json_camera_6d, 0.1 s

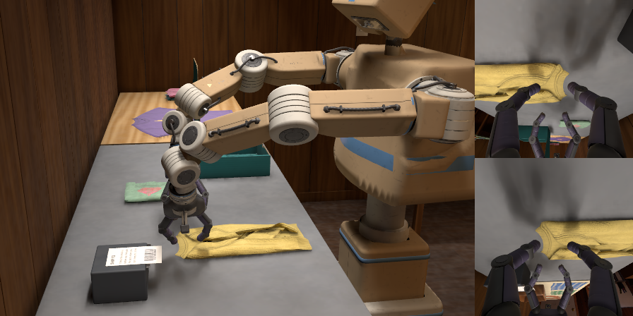R -130 143 1362, 10 99 -9, 99 -9 11, 44, tips 0 -31 146, 0 30 146. L -119 190 1252, -1 73 68, -99 9 -11, 45, tips 0 31 146, 0 -30 147. Base. Camera 628, 0 -95 -32
{"right": {"position": [-0.130, 0.143, 1.362], "rotation": [-0.103, 0.098, 0.990, 0.989, -0.094, 0.112], "gripper": 0.044, "thumb": [0.000, -0.031, 0.146], "index": [0.000, 0.030, 0.146]}, "left": {"position": [-0.119, 0.190, 1.252], "rotation": [0.143, 0.678, -0.721, -0.990, 0.093, -0.109], "gripper": 0.045, "thumb": [0.000, 0.031, 0.146], "index": [0.000, -0.030, 0.147]}, "base": [0.000, 0.000, 0.000]}

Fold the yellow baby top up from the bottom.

{"right": {"position": [-0.137, 0.162, 1.366], "rotation": [-0.103, 0.106, 0.989, 0.989, -0.093, 0.113], "gripper": 0.045, "thumb": [0.000, -0.031, 0.146], "index": [0.000, 0.031, 0.146]}, "left": {"position": [-0.121, 0.204, 1.256], "rotation": [0.147, 0.677, -0.721, -0.989, 0.102, -0.105], "gripper": 0.045, "thumb": [0.000, 0.031, 0.146], "index": [0.000, -0.031, 0.147]}, "base": [0.000, 0.000, 0.000]}
